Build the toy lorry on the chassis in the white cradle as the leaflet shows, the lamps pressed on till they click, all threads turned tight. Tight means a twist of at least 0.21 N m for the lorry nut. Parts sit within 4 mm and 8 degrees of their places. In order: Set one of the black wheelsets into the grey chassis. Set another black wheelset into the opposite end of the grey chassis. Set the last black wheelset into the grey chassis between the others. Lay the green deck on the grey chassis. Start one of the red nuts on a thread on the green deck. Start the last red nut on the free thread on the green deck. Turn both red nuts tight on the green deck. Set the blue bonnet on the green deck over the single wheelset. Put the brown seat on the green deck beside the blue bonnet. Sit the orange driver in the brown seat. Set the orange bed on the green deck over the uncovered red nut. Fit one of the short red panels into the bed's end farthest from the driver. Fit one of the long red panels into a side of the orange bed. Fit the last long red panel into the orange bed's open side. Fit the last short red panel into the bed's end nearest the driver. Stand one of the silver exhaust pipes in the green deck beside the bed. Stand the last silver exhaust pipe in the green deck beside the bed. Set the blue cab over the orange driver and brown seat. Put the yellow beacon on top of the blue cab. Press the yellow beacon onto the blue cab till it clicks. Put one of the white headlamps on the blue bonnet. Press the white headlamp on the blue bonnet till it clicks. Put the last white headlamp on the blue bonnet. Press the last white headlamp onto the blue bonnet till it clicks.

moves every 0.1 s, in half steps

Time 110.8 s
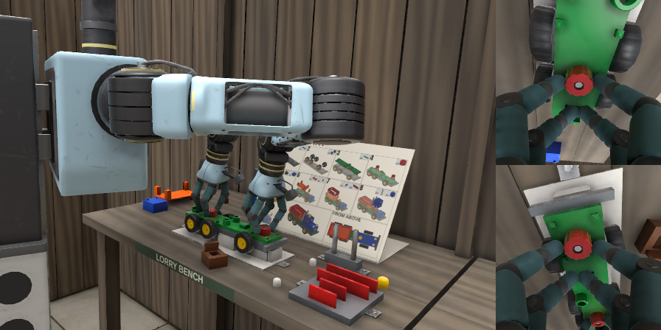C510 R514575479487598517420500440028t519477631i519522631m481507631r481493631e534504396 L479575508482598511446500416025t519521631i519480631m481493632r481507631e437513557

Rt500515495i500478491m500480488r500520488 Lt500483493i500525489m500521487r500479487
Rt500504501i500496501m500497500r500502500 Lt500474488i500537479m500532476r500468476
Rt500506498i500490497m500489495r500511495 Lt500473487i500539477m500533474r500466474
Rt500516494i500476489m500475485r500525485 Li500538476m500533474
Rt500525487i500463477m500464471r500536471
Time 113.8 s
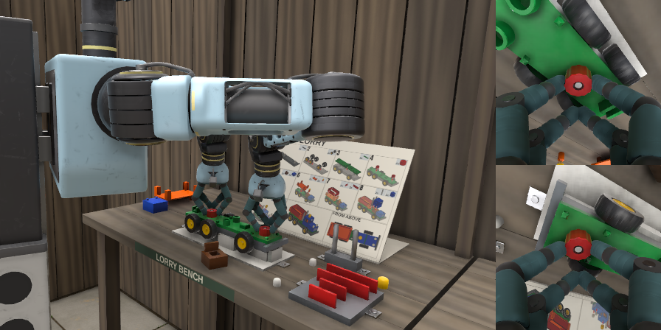C510 R518575479506598520404500529019t518482629i519518630m481505630r481496630e534502397 L482576510499598521400500493020t519518630i519482631m481495630r481505630e436510558

R502498496500532498500 L500498498500530500500
R502498496500532498500e499494510 L500498498500530500500
R504498499500528500500 L500498498500528500500
R502498498500522500500 L500498498500522500500
R498498500500496500500 L498498500500496500500
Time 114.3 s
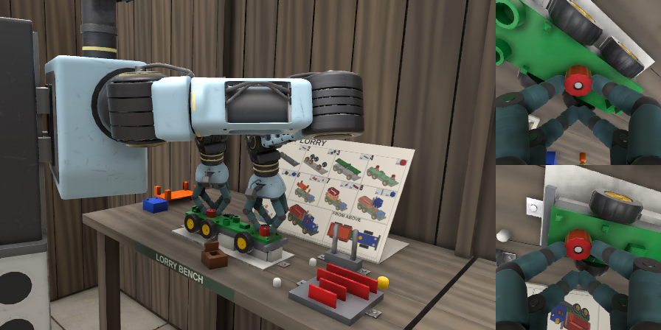C510 R518575479509598518411500546019t518482629i519518630m481505630r481496630e534502398 L482576510503598521401500512020t519518630i519482631m481495630r481505630e435510558

Lt499475488i501539476
hold
hold
hold
L498498498500508500500
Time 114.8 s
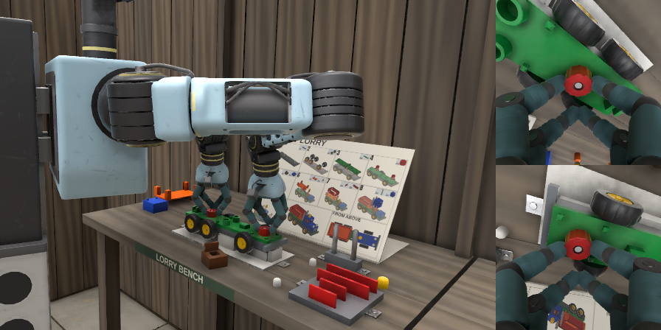C510 R518575479508598519409500541019t518482629i519518630m481505630r481496630e534502397 L482576510502598521400500506020t519518630i519482631m481495630r481505630e436510558

L498498498500518500500
L501496496500526500500
L501496496500528500500
L502496498500528500500
R498498498 L502498498500528500500
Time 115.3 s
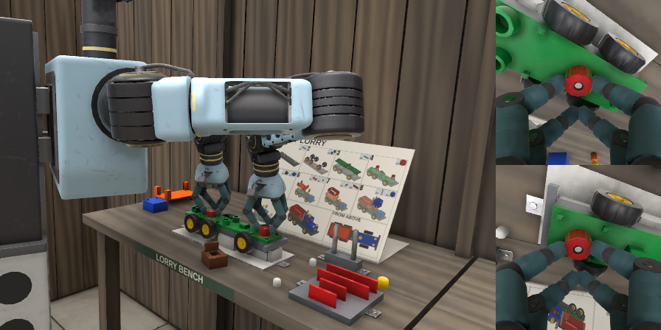C510 R518575479508598519409500541019t518482629i519518630m481505630r481496630e534502397 L483575510505598521403500523020t519518630i519482631m481495630r481505630e435510559

Rt501522490i499463477 L502498498500530500500
L501498496500530502500
L501496496500530502500
L501496496500528500500
L501498496500528500500
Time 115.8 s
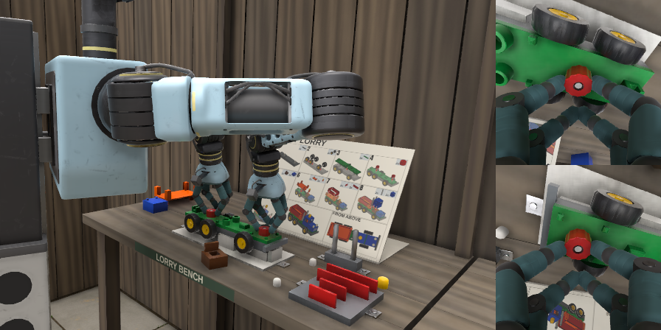C510 R518575479508598519409500541019t519482629i519518630m481505630r481496630e534502397 L484575509509598519409500543020t519518630i519482631m481495630r481505630e434509559

L501498496500528500500
L502498498500530500500
L502496496500530500500
L501496496500530500500
L501496496500530500500
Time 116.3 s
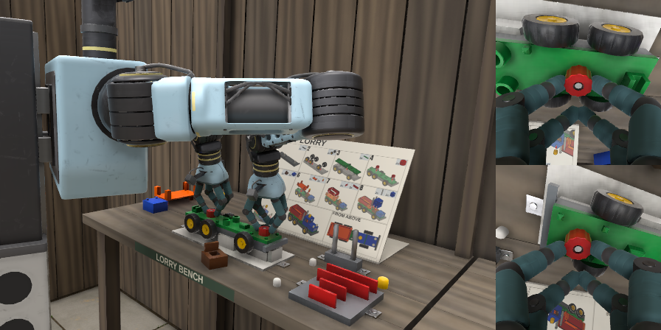C510 R518575479508598519409500541019t519482629i519518630m481505630r481496630e534502397 L485575509513598517420500560020t519518630i519482631m481495630r481505630e432509560

L501498496500528500500
L501498496500528500500
L499498496500520502500
R498498498500500500500 L498498500500494500500
L498498500500488500500
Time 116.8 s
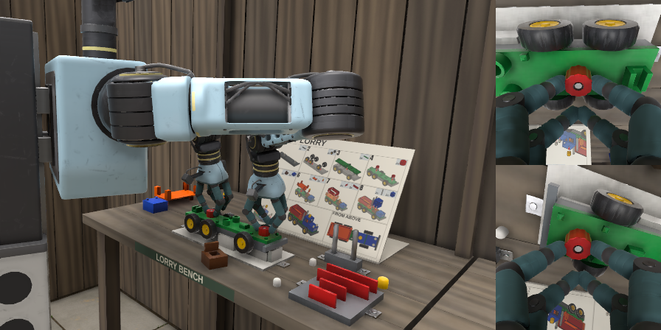C510 R518575479508598519409500541019t519482629i519518630m481505630r481496630e534502397 L485576509515598515427500568019t519518630i519482631m481495630r481505630e431508560

hold
hold
hold
R500498498500512500500 L498498498500512500500
R502498496500524500500 L499496496500522500500
R504498497500534500500 L499496496500520500500
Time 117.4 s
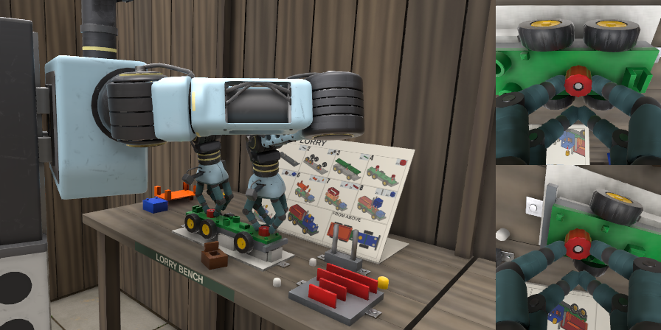C510 R518575479509598519411500545019t519482629i519518630m481505630r481496630e534502397 L485576509515598515428500569019t519518630i519482631m481495630r481505630e431508560

R504498497500536498500
R502498496500526498500 L498496498500506502500
hold
R500498498
R500498498500504500500
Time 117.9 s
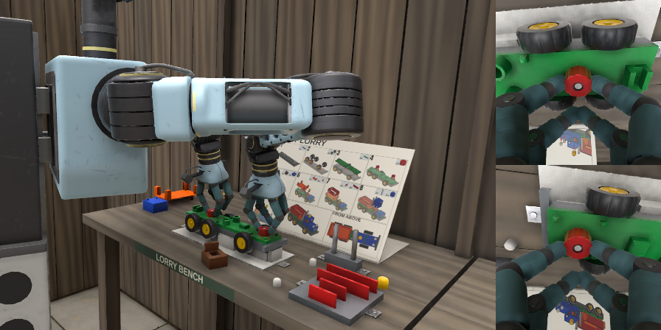C510 R519575478512598517419500558019t518482629i519517630m481505630r481496630e534502398 L485575509515598514432500573019t519518630i519482631m481495630r481505630e431508560

hold
hold
R500498498500508500500
R502498498500514500500
R502498498500518500500
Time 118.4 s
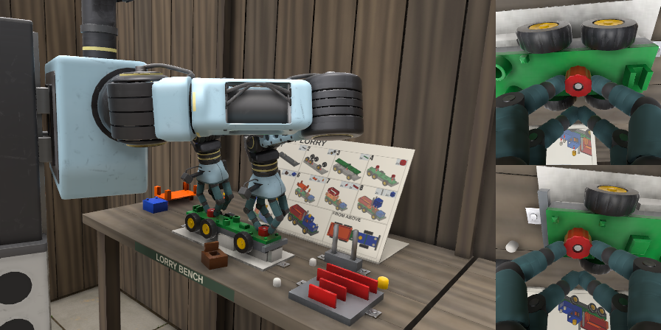C510 R519575478512598516421500562019t518482629i519518630m481505630r481496630e534502398 L485575509515598514432500573019t519518630i519482631m481495630r481505630e431508560

R502498498500520498500
hold
R500498498
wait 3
Lt500487495i501522490m500518489r500481489
Lt500501500i500501500m500501500r500501500
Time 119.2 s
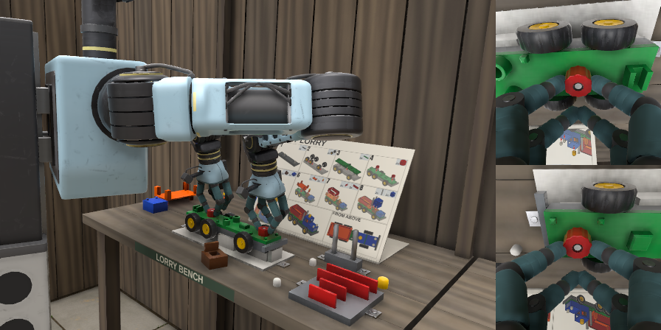C510 R519575478514598516426500567019t518482630i519517630m481505630r481496630e534502399 L485575509515598514432500573020t519518630i519482631m481495630r481505630e431508560

Lt500502500i500498500m500498500r500502500
Ri499463477 Lt500504500i500496500m500496500r500504500
Ri499463476 Lt500508500i500492499m500486500r500514500
Ri499463476 Lt500509501i500492500m500484501r500516501
Ri499463476 Lt499504501i500497500m500486501
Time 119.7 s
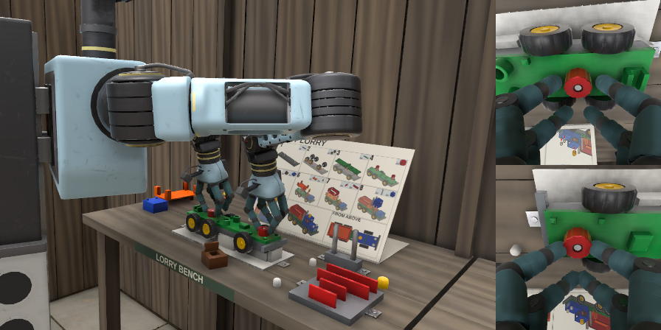C510 R519575478514598516426500567019t518482630i519517630m481505630r481496630e534502399 L485575509515598514432500573036t519526631i519474631m481484631r481517631e431508560

Ri499463477 L498500498t499499500i500501500m500491500r500508500
Ri499463477 L498498498i500502500r500504500
Ri499463476 L498496498t500498500m500498500
Ri499463476 L496492499500478500500
Ri499463476 L494492503500438500500
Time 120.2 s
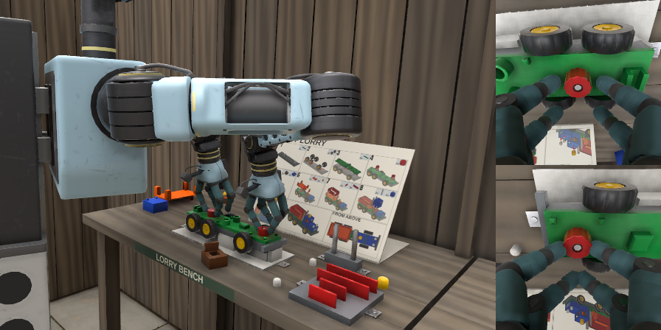C510 R519575478514598516426500567019t518482630i519517630m481505630r481496630e534502399 L485575509515598514430500572034t518525631i519475631m481475631r481525631e431508560

Ri498463476 L489494505500400500500
Ri498463476 L485496506500378500500
Ri498463476 L483498504502372500500
Ri498463476 L482498500502370500500
Ri498463476 L482500496502368500500
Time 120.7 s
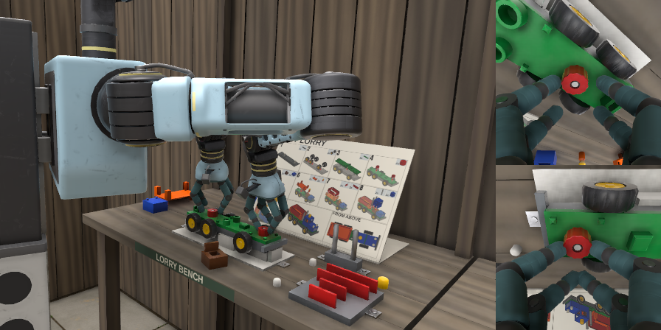C510 R519575478514598516426500567019t518482630i519517630m481505630r481496630e534502399 L482574510500598520400500502034t518525631i519475631m481475631r481525631e435511558

Ri498463476 L483500494500366500500
Ri498463476 L483500492500366500500e504512497
Ri498463476 L485500488500368500500
Ri498463476 L488500486502368500500
Ri498463476 L490502485502368500500
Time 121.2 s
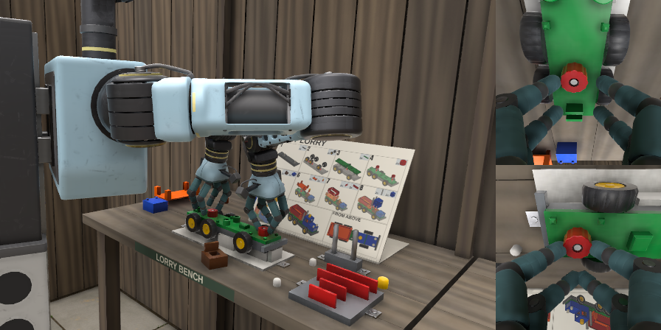C510 R519575478514598516426500567019t518482630i519517630m481505630r481496630e534502399 L478574508484598512440500420034t518525631i519475631m481475631r481525631e436514558

Ri498463476 L492504483502368500500
Ri498463476 L494504481500368500500
Ri498463476 L498506484500390500500
Ri498463476 L499506490500428500500
Ri498463476
